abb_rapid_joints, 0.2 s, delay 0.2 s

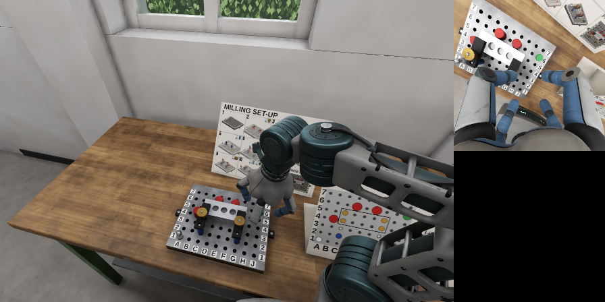R joints 18 -83 -20 124 12 70 158, 355 166 1047, 10 5 -99, -25 -97 -8, 70, tips 0 -44 157, 44 0 157, 0 45 158, -44 0 157. Torso joints 571. Base. Head 14 43. Camera 20 183 1549, 71 18 -68, 25 -97 0
MoveAbsJ [17.8,-83.2,-19.7,124.0,12.2,70.0,158.3], vmax, fine, tool0;
g_MoveTo 70.0;
Set_thumb [0.0,-44.4,157.2];
Set_index [44.3,0.0,157.3];
Set_middle [0.0,44.6,157.6];
Set_ring [-44.1,0.0,157.2];
Set_torso [571.3];
Set_base [0.0,0.0,0.0];
Set_head [14.3,43.0];

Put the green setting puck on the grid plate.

MoveAbsJ [18.0,-83.0,-19.2,126.0,10.6,67.6,159.6], vmax, fine, tool0;
g_MoveTo 70.4;
Set_thumb [0.0,-44.2,157.1];
Set_index [44.3,0.0,157.1];
Set_middle [0.0,45.1,157.6];
Set_ring [-45.1,0.0,157.0];
Set_base [0.0,0.1,0.0];
Set_head [14.1,43.1];
